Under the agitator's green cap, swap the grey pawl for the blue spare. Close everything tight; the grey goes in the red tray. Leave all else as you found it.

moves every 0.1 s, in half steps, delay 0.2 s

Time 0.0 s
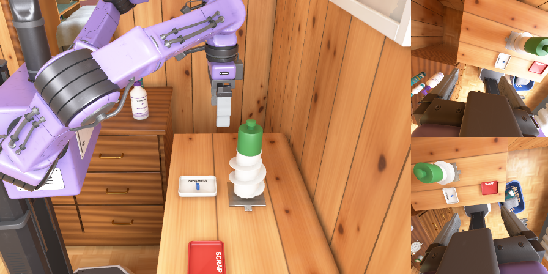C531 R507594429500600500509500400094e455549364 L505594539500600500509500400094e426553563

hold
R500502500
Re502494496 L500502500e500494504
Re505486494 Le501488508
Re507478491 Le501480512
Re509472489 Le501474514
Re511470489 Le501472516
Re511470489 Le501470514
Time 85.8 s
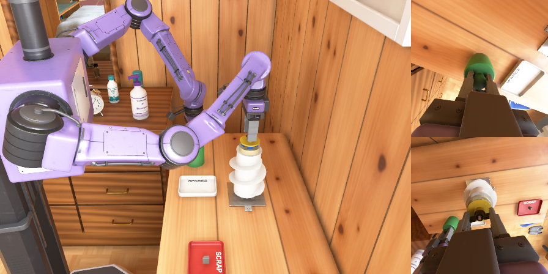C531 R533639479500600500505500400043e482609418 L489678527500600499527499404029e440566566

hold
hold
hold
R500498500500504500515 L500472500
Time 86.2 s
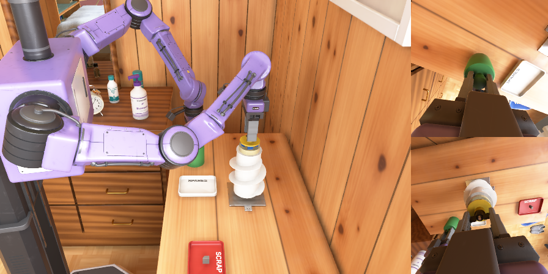C531 R533639479500600500504500400043e482609418 L489678527500600500527500404029e440566566

L502442500
L509402491e468452507
L516374481e468446501
L531358465e477440486
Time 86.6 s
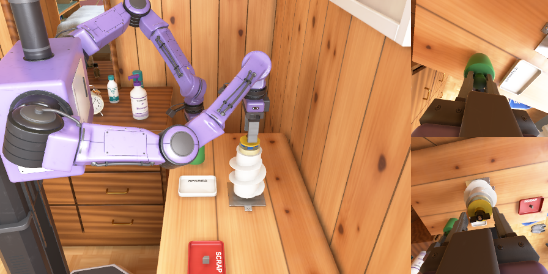C531 R534638479500600500503500400058e482609418 L489671527500600499527499404029e438563567

R498496500 L542354452e492440471
R500476500 L553354441e504442457
R499452492500494500503 L557356435e512446449
R495438462500472500500 L559356433e515450445
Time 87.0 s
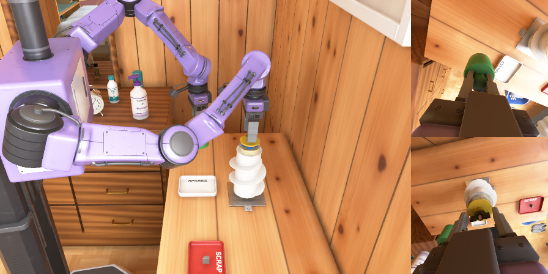C531 R533638479500600500502500400058e482609418 L495649521500600500527500404029e435553564

R488438427500446500505 L559358433e517454438
R480452387500418500500 L562358429e522458432
R474466360500398500505e524478333 L566364424e530464423
R471476344498384502500e512464314 L575378413e542476408
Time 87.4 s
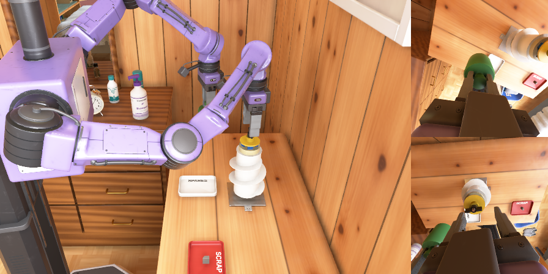C531 R532628471501600500524500403066e486605408 L504627511500600500527500404029e438546555

R468482338498380502504e496452312 L584398405e555490393
R466484336498378504500 L595428394e570512378
R466484338498380504504 L603454387e577536365
R469484346498386504500 L599486389e575556365
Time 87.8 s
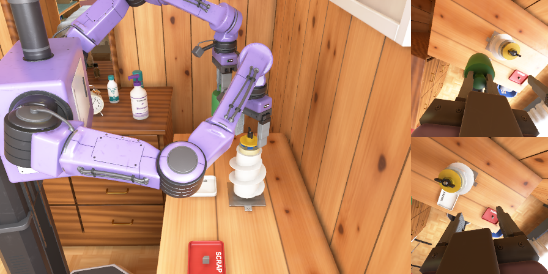C531 R528625447501600500576499435075e487600380 L517610497499600500527500404029e446543539

R474484360498396502500 L588514400e566570376
R479488389500416502500 L562544431
R483490421500438502500 L537568461
R490494455 L517578485
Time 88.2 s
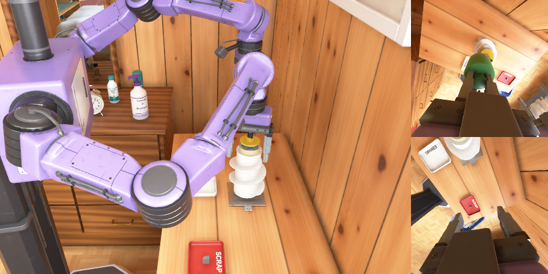C531 R524622424500600500599500486079e479595359 L531609481499600500527500404029e457553520

R494496478498482500500 L506574499
L502552502
hold
hold
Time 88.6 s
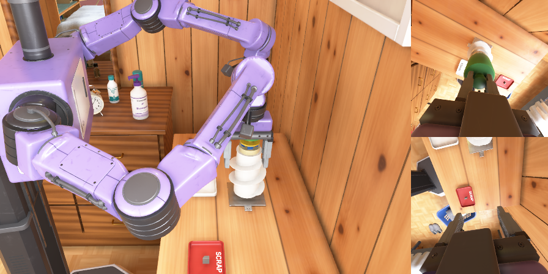C531 R523622419500600500600500502079e476593354 L533620479500600500527500404029e459557518

hold
hold
hold
L500516500
L498530500
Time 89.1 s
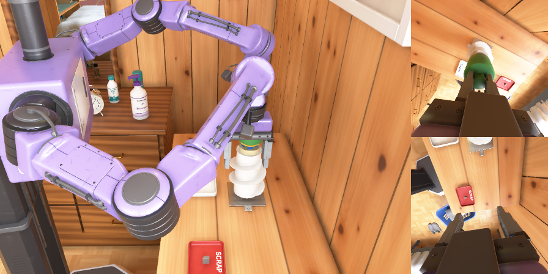C531 R523622418500600500600500502079e476593354 L533622479500600500527500404029e459558518

L498542500
L498544500
L500542500
L500538500
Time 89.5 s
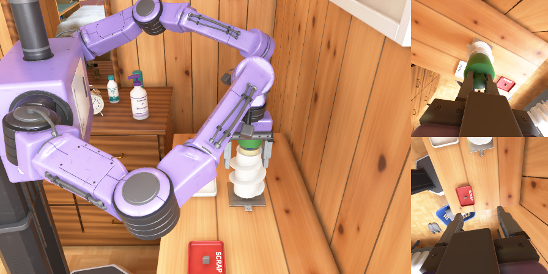C531 R523622418500600500600500502079e476593354 L533626479500600500527500404029e460559518

L500534500e506516505
L500530500e506516505
L498530500
L500536500
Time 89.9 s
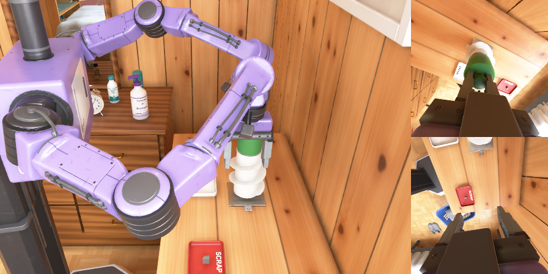C531 R523622419500600500600500502079e476593354 L533631479500600500527500404029e461561519

L500536500
hold
L500526500
L500514500
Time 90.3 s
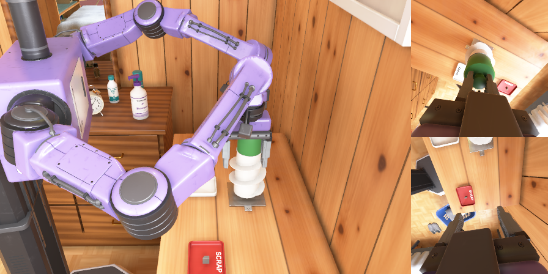C531 R522621418501600500600499502079e476593354 L533632479502600500527499404029e461561519

L500506500
L500496500
hold
hold
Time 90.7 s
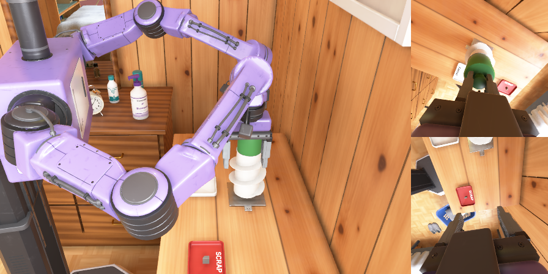C531 R523622419500600500600500502079e476593354 L533632479501600500527499404029e461561519

hold
hold
L500498500500500502532
hold
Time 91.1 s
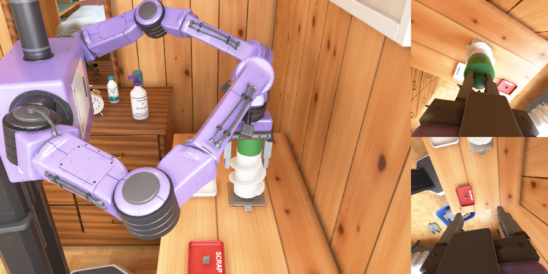C531 R523622419500600500600500502079e476593354 L533632479501600499527499404029e461561519

hold
L498498500
L498478500
L496454504
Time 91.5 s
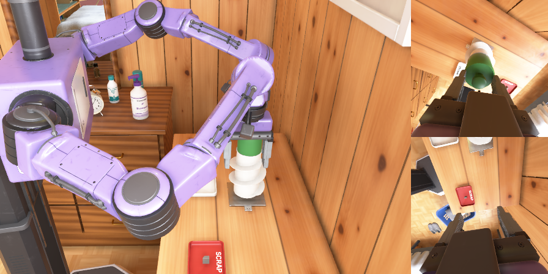C531 R523622419500600500600500502079e476593354 L533631479500600500527500404061e461561518

L487426517
L475414536500500500508e471448541
L453426566e456436576
L434448594500500500505e444434603
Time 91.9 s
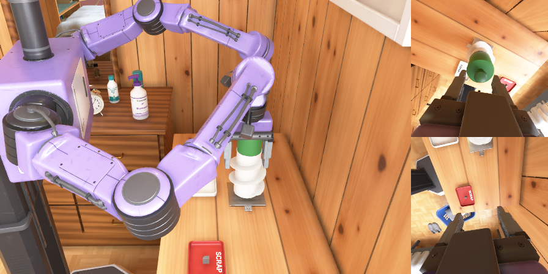C531 R523622418500600500600500502079e476593354 L532623481500600500527500404069e459556520

L419470613e432440620
L414482620500500500505e424450621
L415490614e423464613
L422492603
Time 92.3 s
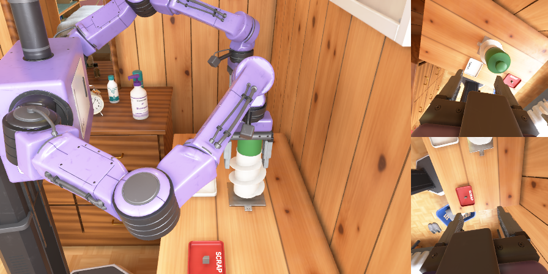C531 R523622419500600500600500502079e476593354 L521616496501600500528499404079e449546537

L437494582
L453496562
L471498539
hold
